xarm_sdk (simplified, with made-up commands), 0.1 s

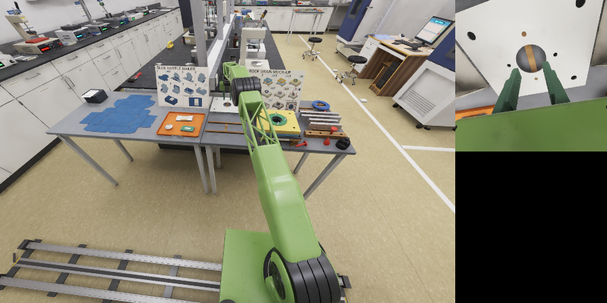R 1140 306 59, 0 0 -100, 1 -100 0, 41. Base. Head 5 49. Camera 18 202 704, 66 6 -75, 9 -100 0
arm.set_servo_cartesian([1140.2, 306.3, 58.7, -180.0, 0.3, 0.4])
arm.set_gripper_position(335)
base.move(0.0, 0.0, 0.0)
head.move(5.2, 48.7)

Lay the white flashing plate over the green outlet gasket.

arm.set_servo_cartesian([1141.2, 306.4, 27.6, -179.9, 0.2, 0.4])
base.move(0.1, 0.0, 0.0)
